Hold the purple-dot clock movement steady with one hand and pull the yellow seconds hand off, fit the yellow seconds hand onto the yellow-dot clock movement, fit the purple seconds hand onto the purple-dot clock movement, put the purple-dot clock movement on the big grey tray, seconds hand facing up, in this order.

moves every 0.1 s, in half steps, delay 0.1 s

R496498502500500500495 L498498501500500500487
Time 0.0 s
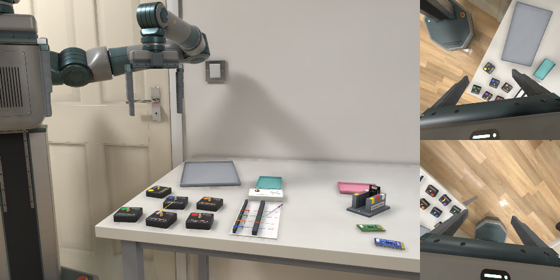C510 R408516403500600500407500462128e326467420 L461524496500600500592500538128e485470576

R504504507498496496500 L498506492500504500500
R514516515495492494490 L502518477500510500476
R531532525489486488500 L506534454500518500500
R544546534485480483489 L510550432500524500471
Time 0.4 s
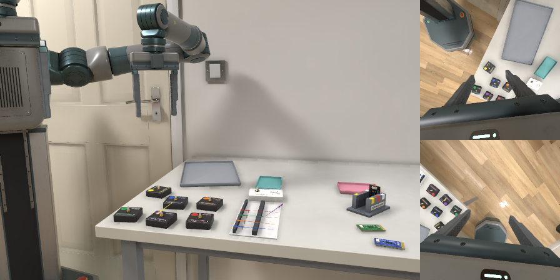C510 R410517404502600499409501460114e326467419 L461526494500600500594500535091e485469575

R558560542481476480500 L513566415499532498500e507488418
R568570550477470476489 L514576401499538498474e507490404
R577574558476468474500 L517584393497540499500e503492391
R578576561475466472490 L517588388497542499487
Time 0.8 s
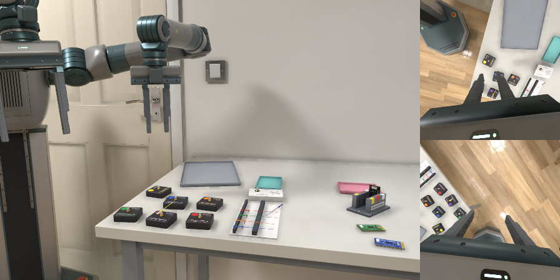C510 R420527410514598488416506447092e326473418 L464536480500600501598500518036e486466563

R578576561475466472500 L519588387497542499500
R578578561474466471495 L518588385497544499493
R578578561474464471500 L518588385497544499500
R579578563474464471496 L517586388497542499500e483524378
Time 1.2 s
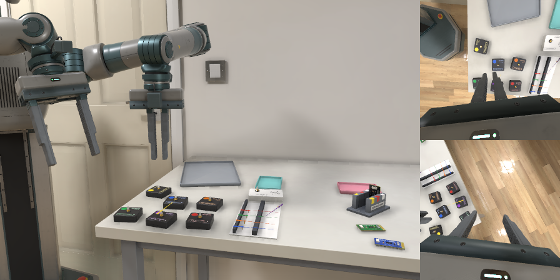C510 R433540420532592478428508431077e327481418 L467551461500600501600501494016e486466544

R579578563475464472500 L515580398497538499500e480524391
R578578561475466472500 L514568410497534499500
R577576559475466472500 L511554429496526497500
R576574560475466472500 L508538449496520497500
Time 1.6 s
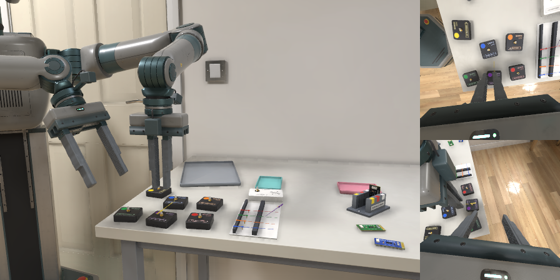C510 R446554429550583474445507417073e331491420 L470564445499600501596501473016e483470526

R570568554476470474500 L503522467
R561560550479472477500 L501510484497506499500
R549546538484478481500
R534534527488484486500
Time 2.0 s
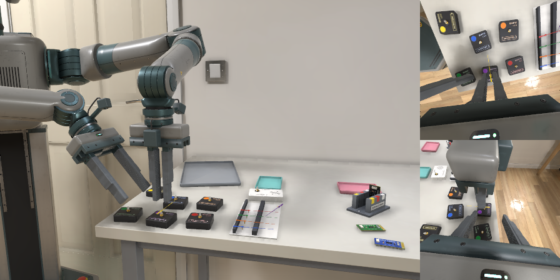C510 R457564437563573473459503409073e335502425 L471568439500600500594500467016e481472519

R520520517493490490500
hold
hold
hold
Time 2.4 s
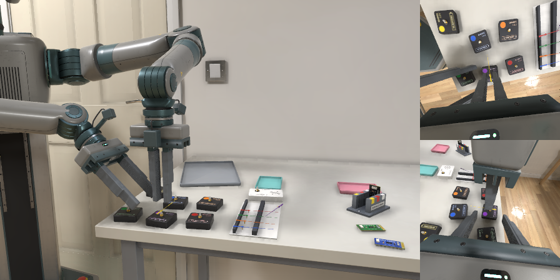C510 R462569441570567475466500406073e336507427 L471569439500600500594500467016e481473519

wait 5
R496496502 L496494502
hold
hold
R496496502 L496496502
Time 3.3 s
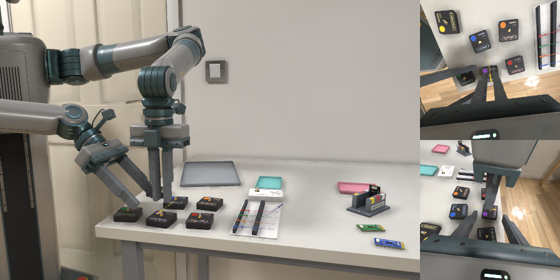C510 R462569441570567475466500406073e336508427 L471568439500600500594500467016e481472519

hold
hold
R502510499 L497508499500502500500
R509524495 L497518499
R513536495498502501500e515532521 L497524499
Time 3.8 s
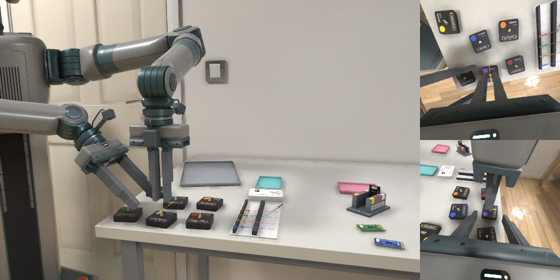C510 R462569441570567475466500406073e336508427 L471569439500600500594500466016e481473519

R517538494498502501496 L498524501500502500500
R517534494 L498518501
R517524494500500500495 L496514502
R517516494 L496508502
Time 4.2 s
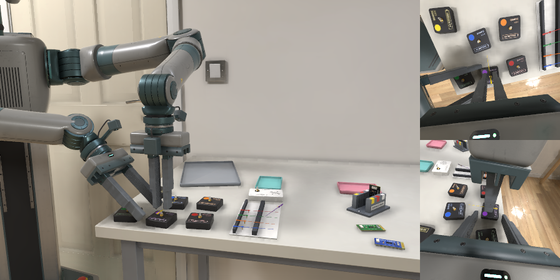C510 R465576439569567474465500406067e339512430 L471573439500600500594500465016e481475518

R515510495
L498500501
hold
R500498500
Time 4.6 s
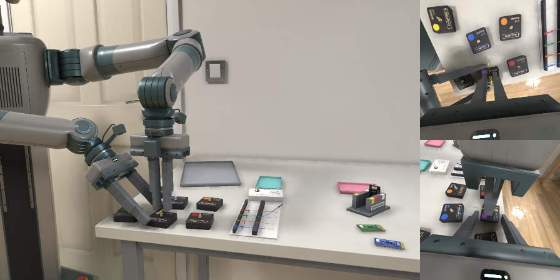C510 R467578438569567474465500406067e341513432 L471574439500600500594500465016e481476518

L496496500500500500484
R498498501
hold
L499500503
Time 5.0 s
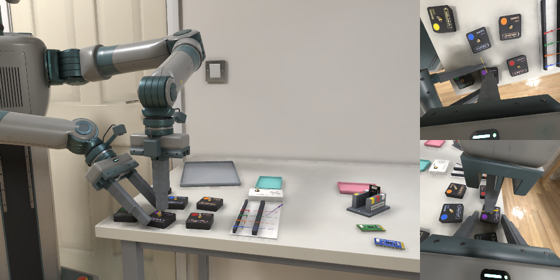C510 R468578438569567474465500406067e341514433 L471574439500600500594500465000e481475518

hold
hold
R498498501500500500482
hold
hold
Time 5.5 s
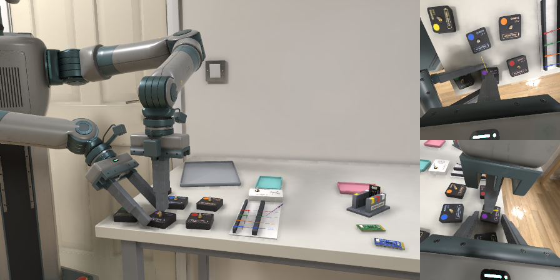C510 R468578438569567474465500406065e341514433 L471574439500600500594500465000e481476518

hold
hold
R496498502500500500492
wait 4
L496498502500500500516
hold
hold
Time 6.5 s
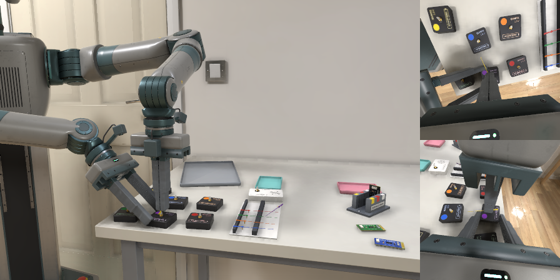C510 R468578438569567474465500406055e341514433 L471574439500600500594500465015e481476518

hold
L497496499499494498500
L497498499499482498500e496494493
L496500500500472500500
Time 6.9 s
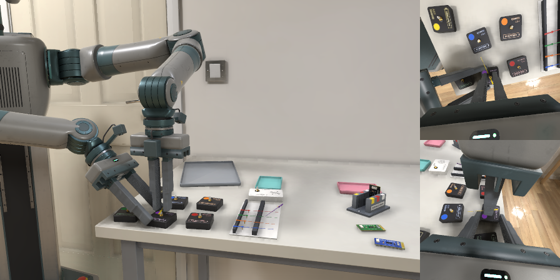C510 R468578438569567474465500406055e341514433 L471574439500600500594500467016e481476518

L496500500500466500500
L496500502500468500500
L496500502500474500500
L496500502500480500500
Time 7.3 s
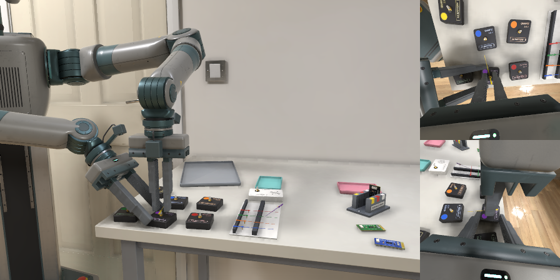C510 R468578438569567474465500406055e341514432 L471574439500600500599500484016e481475518

hold
hold
hold
hold
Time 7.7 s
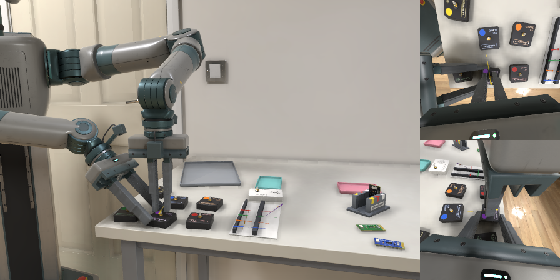C510 R468578438569567474465500406055e341514432 L471575439500600500600500491016e481475518

L498496501500500500484
hold
hold
hold
R498498501
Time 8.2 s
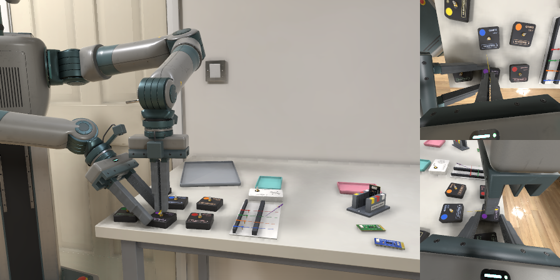C510 R468578438569567474465500406055e341514432 L471575439500600500600500491004e481475518

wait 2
L496494502
L496492502
L496488502
L496484502
L496480502
L496478502
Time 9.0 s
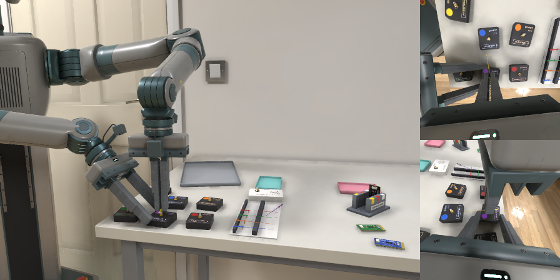C510 R468578438569567474465500406055e341513432 L471574439500600500600500491004e481474518

L496478502
R498498501499500498515 L498478501
L498480501
L498482501
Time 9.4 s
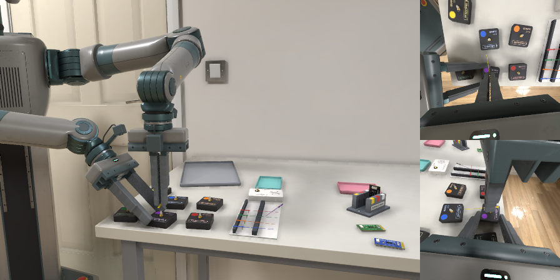C510 R468578438569567474465500406064e341514433 L470570439500600500600500491004e481473519

hold
hold
hold
hold
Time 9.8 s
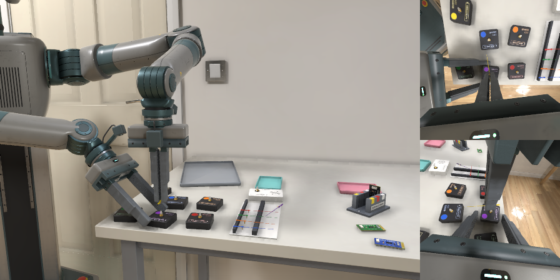C510 R468578438570567474465500406070e341514433 L471569439500600500600500491004e481472519

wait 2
L495490516
R495494503 L492480533e506486526
R483488506 L488472556
R470476511 L486468574
R462454513 L481474595
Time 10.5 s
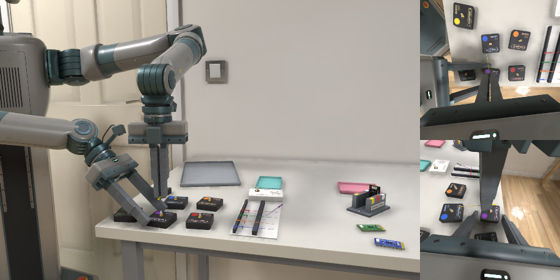C510 R467578439570567474465500406070e340514432 L470566443500600499600500491004e482471523

R457434508500500500460 L478482610
R444426486501500502460 L477490622
R429430467501500502464 L477494626
R424438451 L477498626
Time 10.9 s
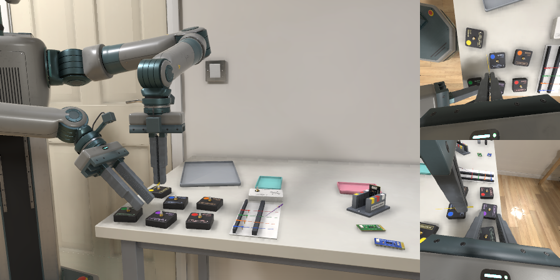C510 R460569439570567474465500406030e335509426 L467563460500600499600500491004e486471540

R431448452 L475504623
R446462460500500500500 L478510610e504546599
R461472473 L483516594
R477484485 L488522569
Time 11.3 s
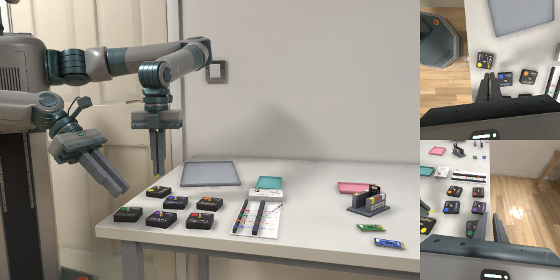C510 R450561433569567474465500406017e325502418 L464564477500600499600500491004e488477559

L491528545
L494528523
L494528510
L497518504
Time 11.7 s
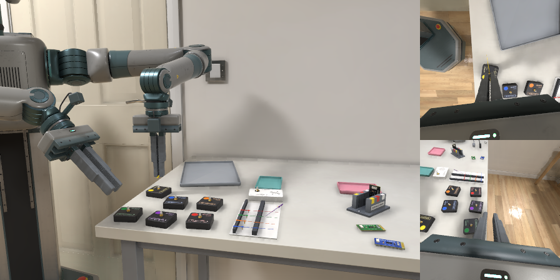C510 R447559430569567474465500406017e322500416 L462568488500600500600500491004e487481567

hold
hold
hold
hold
